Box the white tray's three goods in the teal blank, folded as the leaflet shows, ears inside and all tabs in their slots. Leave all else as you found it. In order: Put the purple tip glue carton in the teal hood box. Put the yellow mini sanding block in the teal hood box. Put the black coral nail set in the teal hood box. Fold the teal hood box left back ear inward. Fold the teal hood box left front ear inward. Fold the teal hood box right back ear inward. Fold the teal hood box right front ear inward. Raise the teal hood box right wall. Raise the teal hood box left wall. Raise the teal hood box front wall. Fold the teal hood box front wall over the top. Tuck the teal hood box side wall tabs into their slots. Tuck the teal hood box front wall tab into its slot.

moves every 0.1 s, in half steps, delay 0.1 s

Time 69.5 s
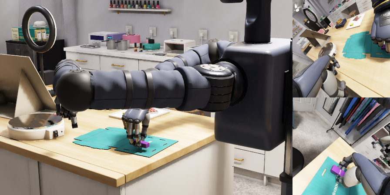C513 R494629626500600500445500416015t515532624i524562625m507562625r490543556l478541551e565563696 L443608609500600500521500402027t516482606i516424607m506456574r490460566l478461560e462557507

R500518500
R502512500
hold
hold
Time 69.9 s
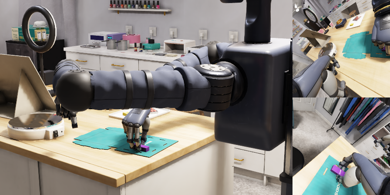C513 R494631626500600500445500416015t514532624i524562625m507562625r490543556l478541551e565565696 L443608609500600500521500402027t516482606i516424607m506456574r490460566l478461560e462557507

Rt501510497i499495498m499495498
Rt501503499i500498499m500498499
Rt500499500i500501500m500501500
Rt500498500i500502500m500502500
Rt500497500i500503500m500503500
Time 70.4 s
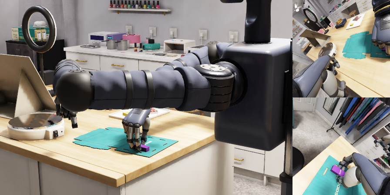C513 R494631626500600500445500416018t514531624i524564625m507564625r490543556l478541551e565565696 L443608609500600500521500402027t516482606i516424607m506456574r490460566l478461560e462557507

Rt500495500i500504500m500504500
Rt501493500i500504500m500504500r500498504l500499502
Rt501493500r500499503l500498505
R500500500t501494500r500498507l500499504
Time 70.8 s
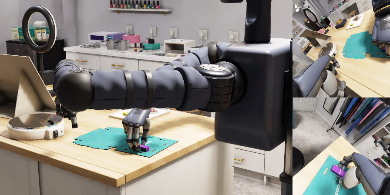C513 R494631626500600500445500416028t515525624i524569625m507569625r490542559l478540554e565565696 L443608609500600500521500402027t516482606i516424607m506456574r490460566l478461560e462557507

Rr500499504
Rr500500504l501500502
Rt500501500r500499504l501499504
Rt500507499i499498499m500497499r500499502l501499502
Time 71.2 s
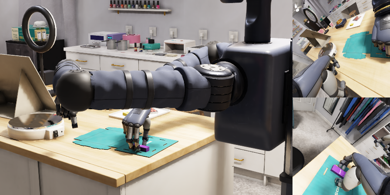C513 R494631626500600500445500416032t515522624i524569625m507569625r490541563l478540557e565565696 L443608609500600500521500402027t516482606i516424607m506456574r490460566l478461560e462557507

Rt501513498i499495499m499495499r500500498l500500499
Rt501514497i499494499m499494498r500500497l501500497
R500492500500502500500t499491501i501507501m500508501r500500502l500500502
R500454504500514500500t499480502i501516501m501516501r500500502l500500502
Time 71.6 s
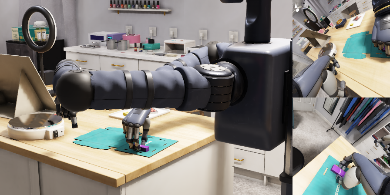C513 R494630626500600500445500417020t516531623i523567625m506566624r490540564l479539557e565564696 L443608609500600500521500402027t516482606i516424607m506456574r490460566l478461560e462557507

R498418514500528500500t499479502i501515501m501515501r500500502l500500502e522436511
R495426542500540500500t500491500i500507500m500507500r500500501l500500501e532436513
R492454574500548500500t500499500i500501500m500501500e547454519
R487480602500550500500i500499500
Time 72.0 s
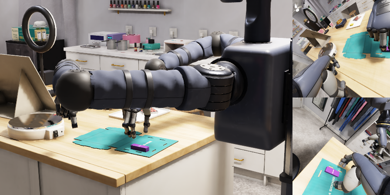C513 R493617632500600500427500432053t515513624i524580625m507580625r490540566l479539559e572552699 L443608609500600500521500402027t516482606i516424607m506456574r490460566l478461560e462557507

R484494616500552500500
R484500620500552500500
R484500618500552500500
R484500618502552500500e532492509
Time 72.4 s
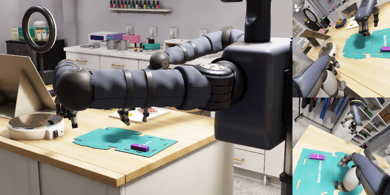C513 R489616660500600499405500470051t515514624i524580625m507580625r490540566l478539560e583552703 L443608609500600500521500402027t516482606i516424607m506456574r490460566l478461560e462557507

R484500618502552500500e520492505
R484498618500552500500e518496505
R484500620500554500500e508498502
R484500620502554500500e500500500
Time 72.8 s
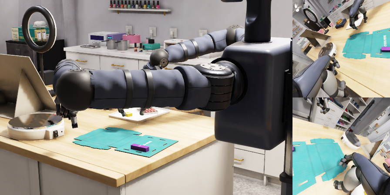C513 R486616683500600499400500505051t515514624i524580625m507580625r490540566l478539560e586551704 L443608609500600500521500402027t516482606i516424607m506456574r490460566l478461560e462557507

R484500618502552500500e490502498
R484500618502552500500e482502495
R482500618502552500500e472500491
R482502622502552500500
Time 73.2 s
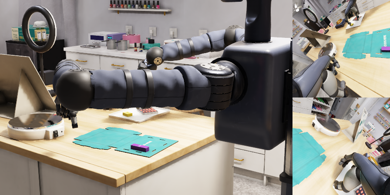C513 R482616713500600499412500548051t515514624i524580625m507580625r490540566l478539560e583551703 L443608609500600500521500402027t516482606i516424607m506456574r490460566l478461560e462557507

R482506618502552500500
R487532588502550500500
R492552550502544500500
R495540520502526500500
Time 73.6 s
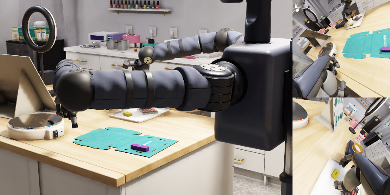C513 R480620732500600499433500574051t515514624i524580625m507580625r490540566l478539560e574556700 L443608609500600500521500402027t516482606i516424607m506456574r490460566l478461560e463557507

hold
hold
R500500498
R500502500
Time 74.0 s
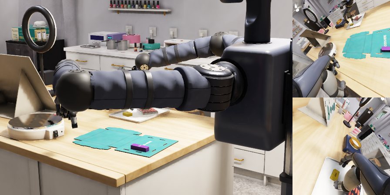C513 R479623733500600500439500579051t515514624i524580625m507580625r490540566l478539560e572557700 L443608609500600500521500402027t516482606i516424607m506456574r490460566l478461560e462557507

R502512498
R506520498
R504522498e498504500
R502520500
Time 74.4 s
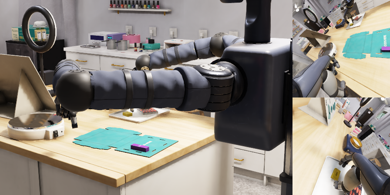C513 R480627733500600500439500579051t515514624i524580625m507580625r490540566l478539560e573558700 L443608609500600500521500402027t516482606i516424607m506456574r490460566l478461560e462557507

R500520500
R500520500
R500510500
hold
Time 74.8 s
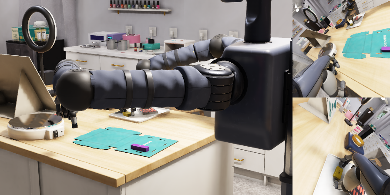C513 R480631733500600500439500579051t515514624i524580625m507580625r490540566l478539560e572559700 L443608609500600500521500402027t516482606i516424607m506456574r490460566l478461560e462557507

hold
hold
Rt500504500i500496500m500496500
Rt500512500i500488500m500488500
Ri500488500m500488500
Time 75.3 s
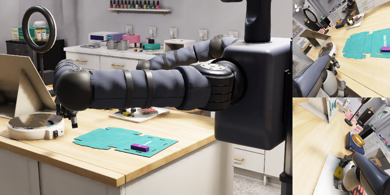C513 R480630733500600500439500579036t515521625i524572626m507572625r490540566l478539560e572559700 L443608609500600500521500402027t516482606i516424607m506456574r490460566l478461560e462557507

Rt500502500i500499500m500499500
Rt501506498i499498499m500499499r500500499l501500499
Rt501512497i499496498m499497498r500500497l501500497
Rt501513497i499493498m499494498
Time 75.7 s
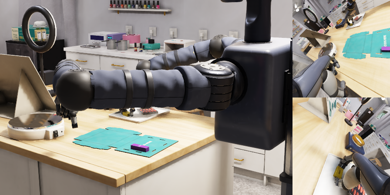C513 R480630733500600500439500579032t515524624i524571625m506571625r490540565l479539558e572559700 L443608609500600500521500402027t516482606i516424607m506456574r490460566l478461560e462557507

Rr500500497l501500497
Rt501512498i499493499m500493499r500500497l501500497
Rr500500497
Rr500500497l500500498
R500492498
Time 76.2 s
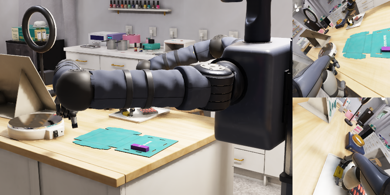C513 R480630733500600500439500579031t515524624i523570625m506570625r490540560l479539554e572559700 L443608609500600500521500402027t516482606i516424607m506456574r490460566l478461560e462557507

R500454494500498500500r500501497l500501498
R502416484500494500500
R510424448500492500500e528452507
R515458410500490500500t500513497r499501499l500501499e528454505
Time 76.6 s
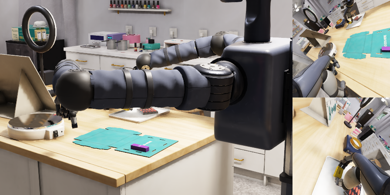C513 R480619730499600500437499577031t515524624i523570625m506570625r491541558l479540552e576552701 L443608609500600500521500402027t516482606i516424607m506456574r490460566l478461560e462557507

R519484389500490498500
R520496379498490498500
R520502375498490500500m500494498r500501499l500501499
R520502375498490500500
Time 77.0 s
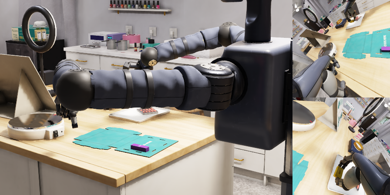C513 R485615706500600500431500572031t514524624i523570625m506570625r490541557l479541552e580547701 L443608609500600500521500402027t516482606i516424607m506456574r490460566l478461560e462557507

R520502373498488498500e486484492
R520500373500488498500e476482487
R520500373500490500500e470486485
R520502375498490500500e461488479
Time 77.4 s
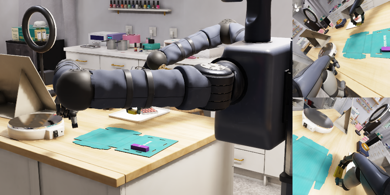C513 R489615678500600501425499566031t514524624i523570625m506570625r490542556l478542551e575544699 L443608609500600500521500402027t516482606i516424607m506456574r490460566l478461560e462557507

R520502375498490498500
R520500375500488498500
R520502373500488500500
R520510377498490500500e433498456
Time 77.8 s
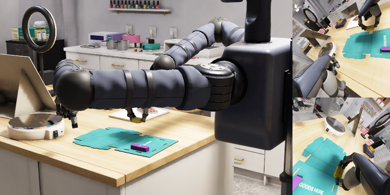C513 R494616650500600501420499560031t514524624i523570625m506570625r490542556l478542551e563542692 L443608609500600500521500402027t516482606i516424607m506456574r490460566l478461560e462557507

R515538408498490498500e439512458
R508560448500492498500
R505546480
hold
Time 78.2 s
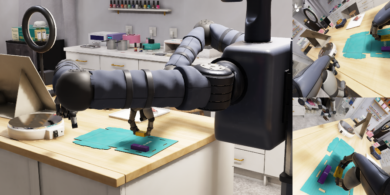C513 R497625633500600500416500555031t514524624i523570625m506570625r490542556l478542551e553547686 L443608609500600500521500402027t516482606i516424607m506456574r490460566l478461560e462557507

hold
hold
R500506498
R500514500
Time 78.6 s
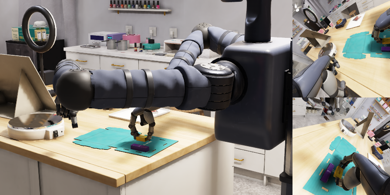C513 R497625633500600500416500555031t514524624i523570625m506570625r490542556l478542551e553547686 L443608609500600500521500402027t516482606i516424607m506456574r490460566l478461560e462557507

R500518500
R500518500
R500518500
R500518500
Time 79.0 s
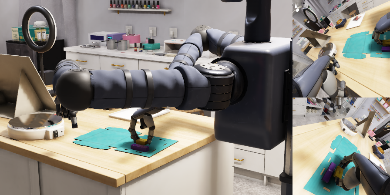C513 R497629633500600500416500555031t514524624i523570625m506570625r490542556l478542551e552550686 L443608609500600500521500402027t516482606i516424607m506456574r490460566l478461560e462557507

hold
R502504500
hold
hold
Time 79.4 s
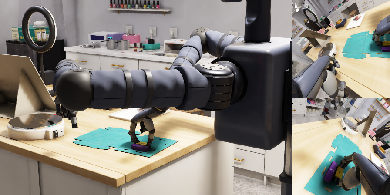C513 R497631633500600500416500555031t514524624i523570625m506570625r490542556l478542551e552551685 L443608609500600500521500402027t516482606i516424607m506456574r490460566l478461560e462557507

Rt500509498i500495499m500495498r500501500
Rt500503500i500498500m500498500
Rt500499500i500501500m500501500r500499500
Rt500498500i500502500m500502500r500499500
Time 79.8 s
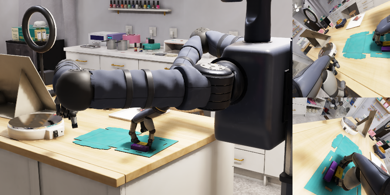C513 R497631633500600500416500555033t514522624i524571625m506571625r490542556l478542551e552551686 L443608609500600500521500402027t516482606i516424607m506456574r490460566l478461560e462557507

R500500500t500497500i500504500m500504500
Rt500496500i500505500m500504500
Rt501496500m500504500r500500503l500499504
Rr500499504l500499503
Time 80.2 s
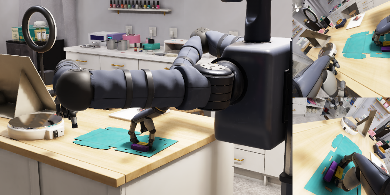C513 R497631633500600500416500555043t515518624i524576625m507576625r490541558l478541553e552551686 L443608609500600500521500402027t516482606i516424607m506456574r490460566l478461560e462557507

Ri500501500r500499507l501498505
Rt500499500m500501500l500500503
Rr500500504l500500503
Rl500500502
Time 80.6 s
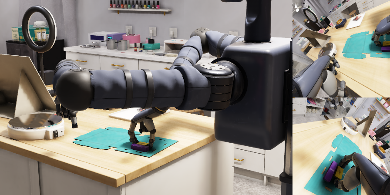C513 R497631633500600500416500555045t515517624i524577625m507577625r490541564l478540557e552551685 L443608609500600500521500402027t516482606i516424607m506456574r490460566l478461560e462557507

Rr500500502
Rl500500501
Rl500500501
R500492502t500496500i500504500m500504500
R500454506500504500500t500487500i500513500m500512500e512466504
R502418514500510500500t500480500i500519500m500520500l501499501e524444509
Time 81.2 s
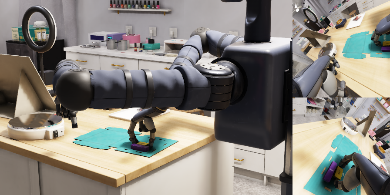C513 R497624634500600500418500557062t515508625i524586626m507586625r490541566l478540559e553548686 L443608609500600500521500402027t516482606i516424607m506456574r490460566l478461560e462557507

R503424546500514500500t500480500i500519500m500519500e541454521
R503456582500516500500e559474538
R503482610500516500500e571492546
R502496624500516500500e573502544
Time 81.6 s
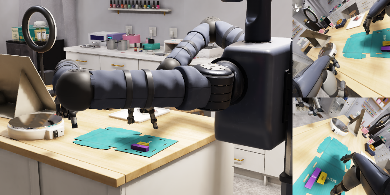C513 R497616649500600500424500565094t515492624i524601625m507601625r490540566l479539560e565542693 L443608609500600500521500402027t516482606i516424607m506456574r490460566l478461560e462557507

R502500626500518500500e571506540
R502498624500518500500e565508532
R502498622500518500500e559508526
R502500624502518500500e551510522
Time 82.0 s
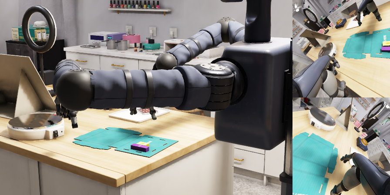C513 R497615677500600499434501575094t515492624i524601625m507601625r490540566l479539560e580543700 L443608609500600500521500402027t516482606i516424607m506456574r490460566l478461560e462557507

R502500624502516500500e543510517
R504500624500516500500e538510513
R504500624500518500500e532512511
R502500622502518502500e518510507
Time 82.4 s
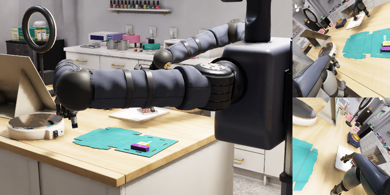C513 R498616708501600499445501584094t515492624i524601625m507601625r490540566l479539560e588546704 L443608609500600500521500402027t516482606i516424607m506456574r490460566l478461560e462557507

R502500622502518502500
R502500624502518500500
R502500628500518500500
R502506624500516500500e482514497
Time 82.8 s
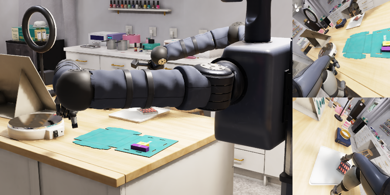C513 R498616736500600499457501590094t515492624i524601625m507601625r490540566l479539560e588549704 L443608609500600500521500402027t516482606i516424607m506456574r490460566l478461560e462557507

R503532592502516500500
R500550556502516502500
R499538524
R498514506502502500500
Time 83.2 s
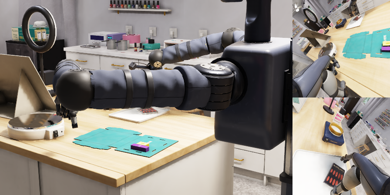C513 R499623747500600499465501593094t515492624i524601625m507601625r490540566l479539560e584554704 L443608609500600500521500402027t516482606i516424607m506456574r490460566l478461560e462557507

hold
hold
R506510496500496500500
R510522496500494500500
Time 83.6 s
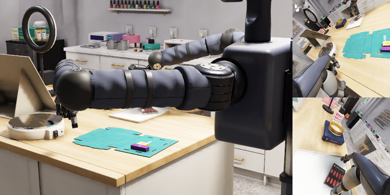C513 R499625746500600500463500593094t515492624i524601625m507601625r490540566l479539560e584555704 L443608609500600500521500402027t516482606i516424607m506456574r490460566l478461560e462557507

R508526496
R504520498
R500518500
R500518500
